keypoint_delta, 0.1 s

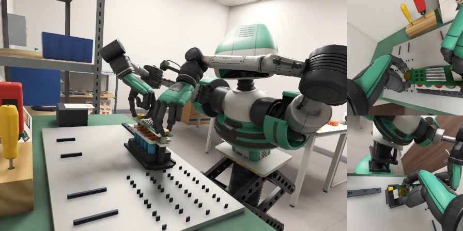R -89 187 731, 0 100 0, 100 0 -6, 27, tips 15 25 125, 24 68 125, 6 68 125, -10 40 65, -22 39 59. L -1 184 593, -1 100 0, 53 0 85, 28, tips 15 -25 124, 24 -69 125, 7 -68 126, -10 -40 66, -21 -39 60. Base. Camera 313, 3 24 97, 99 -13 0

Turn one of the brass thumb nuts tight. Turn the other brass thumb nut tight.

R501500499502499502493500503t500501500i500500500m500500500r500500500l501500500 L500499501504501503500501495t500500500i500500500r500500499l500500500 B500500500
